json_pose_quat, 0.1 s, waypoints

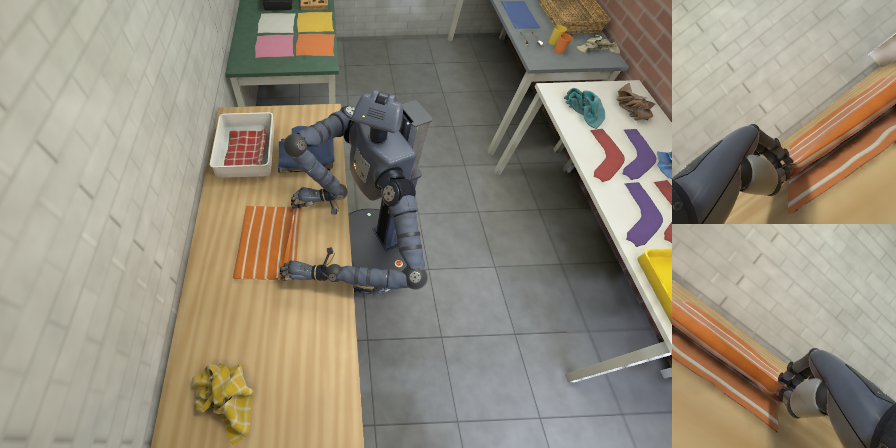R 423 -53 38, 62 -23 -75, 70 -26 66, 0, tips 16 49 121, 22 57 125, 4 53 124, -13 51 122, -28 53 109. L 578 238 37, 57 -35 -74, -63 39 -67, 0, tips 16 -46 122, 22 -58 126, 4 -53 124, -12 -50 122, -27 -52 110. Base. Camera 640 903 1423, -21 -48 -85, -91 41 -1
{"right": {"position": [0.423, -0.053, 0.038], "rotation": [0.290, 0.770, 0.533, 0.200], "gripper": 0.000, "thumb": [0.016, 0.049, 0.121], "index": [0.022, 0.057, 0.125], "middle": [0.004, 0.053, 0.124], "ring": [-0.013, 0.051, 0.122], "little": [-0.028, 0.053, 0.109]}, "left": {"position": [0.578, 0.238, 0.037], "rotation": [0.175, -0.455, 0.816, -0.312], "gripper": 0.000, "thumb": [0.016, -0.046, 0.122], "index": [0.022, -0.058, 0.126], "middle": [0.004, -0.053, 0.124], "ring": [-0.012, -0.050, 0.122], "little": [-0.027, -0.052, 0.110]}, "base": [0.000, 0.000, 0.000]}

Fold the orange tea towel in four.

{"right": {"position": [0.418, -0.051, 0.038], "thumb": [0.018, 0.069, 0.110], "index": [0.020, 0.041, 0.119], "middle": [0.004, 0.048, 0.122]}, "left": {"position": [0.574, 0.240, 0.036], "rotation": [0.172, -0.455, 0.816, -0.311], "thumb": [0.019, -0.068, 0.111], "index": [0.020, -0.039, 0.118], "middle": [0.005, -0.049, 0.122]}}
